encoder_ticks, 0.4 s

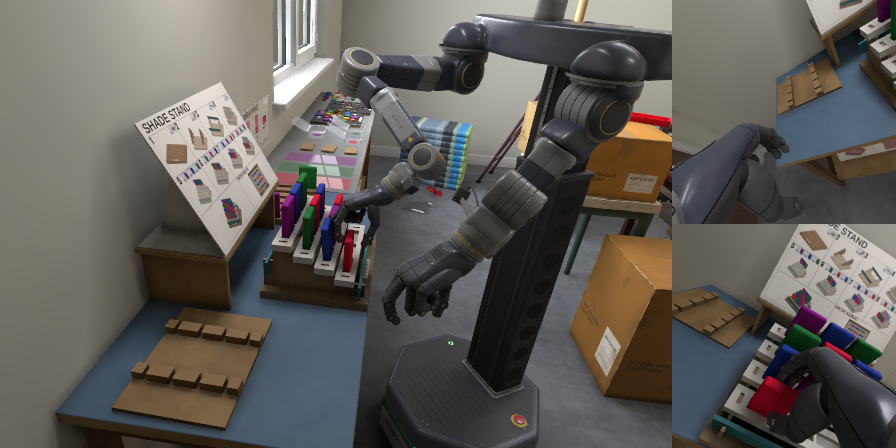R joints -4 89 -118 93 47 -89 143, 477 21 146, 22 8 -97, 84 -52 15, 40, tips 15 19 124, 24 74 125, 6 74 125, -10 41 62, -22 40 57. L joints -6 35 44 100 4 -101 -48, 503 329 182, 0 0 -100, -98 21 0, 58, tips 15 -10 124, 24 -84 126, 7 -83 126, -10 -40 66, -21 -39 60. Torso joints 625. Base. Camera 860 795 644, -35 -81 -47, -92 38 5
2008,3059,702,3107,2582,1039,3675,40,15,19,124,24,74,125,6,74,125,-10,41,62,-22,40,57,1977,2450,2550,3180,2090,903,1501,58,15,-10,124,24,-84,126,7,-83,126,-10,-40,66,-21,-39,60,625,0,0,2048

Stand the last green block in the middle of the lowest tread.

1965,3078,681,3120,2575,979,3714,39,15,19,124,24,73,125,6,74,125,-10,41,65,-22,39,59,1977,2450,2550,3181,2089,902,1501,58,15,-11,124,24,-84,126,7,-83,125,-10,-40,66,-21,-38,60,624,0,0,2048
